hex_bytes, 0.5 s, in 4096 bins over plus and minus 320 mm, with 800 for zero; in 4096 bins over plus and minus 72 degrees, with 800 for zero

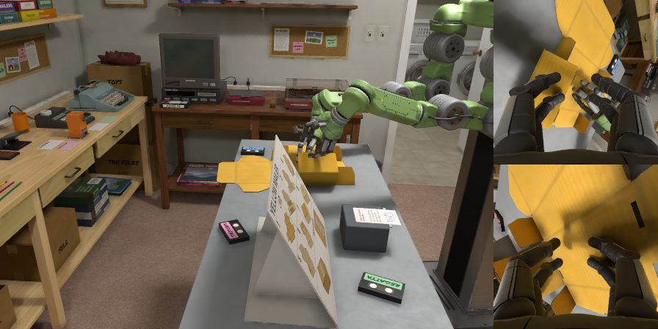R 223 611 1419, -31 80 -52, 39 60 70, 41, tips 18 -30 146, 18 27 146, -18 27 146, -18 -30 146. L 220 498 1301, -44 79 42, -40 -59 70, 45, tips 18 31 146, 18 -30 147, -18 -26 146, -18 31 146. Base. Camera 1522, 0 40 92, 100 -1 0

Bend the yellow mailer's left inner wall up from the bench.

7FE8018017FC7F67FE7ED80080080080081B7FC80081B7FD8008008009106E7705800800800A498008008008008008008007E3808800800800800800800
